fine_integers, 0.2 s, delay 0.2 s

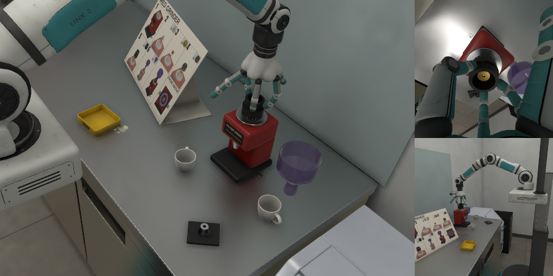R 728 17 246, 0 0 -100, -23 -97 0, 50, tips 0 -35 147, 112 -37 129, 19 26 147, -19 26 148, -112 -37 129. Base. Camera -45 -662 975, 50 56 -66, 79 -60 9
72772,1659,24602,-31211,3579,-8,5012,0,-3455,14749,11245,-3653,12906,1938,2646,14724,-1889,2562,14761,-11245,-3655,12904,0,0,0

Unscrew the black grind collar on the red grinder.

72854,1672,24589,-31415,-952,28,3226,0,-297,13115,10498,-3411,13558,406,592,13467,-389,515,13404,-10518,-3413,13548,-1,-5,-5
